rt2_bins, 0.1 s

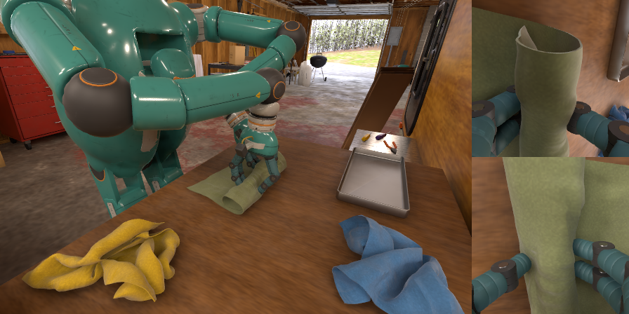R 416 -35 827, -8 0 -100, -100 -1 8, 35, tips 0 -25 143, 12 26 146, -12 28 147. L 414 77 830, 70 1 -72, 72 1 70, 3, tips 0 9 143, 12 -9 145, -12 -12 146. Base. Camera 655 -511 1138, -47 78 -41, 85 53 3

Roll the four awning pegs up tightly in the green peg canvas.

0 128 128 128 128 128 128 216 128 128 128 128 128 128 128 128 128 128 128 128 128 128 128 255 128 127 128 128 128 128 128 128 128 128 128 128
